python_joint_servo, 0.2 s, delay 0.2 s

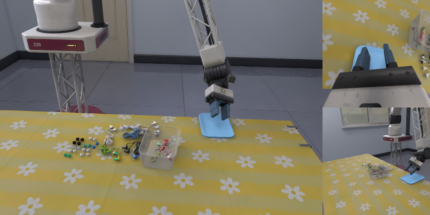R joints -67 34 53 70 84 -52 127, 493 751 78, 84 -2 -54, 22 -90 36, 36. Camera 1315 559 558, -87 -3 -49, -4 100 2
arm.servo_j([-1.174, 0.602, 0.925, 1.219, 1.474, -0.899, 2.216])
arm.gripper.move(0.036)

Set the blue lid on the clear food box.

arm.servo_j([-1.274, 0.636, 0.894, 1.280, 1.454, -1.098, 1.894])
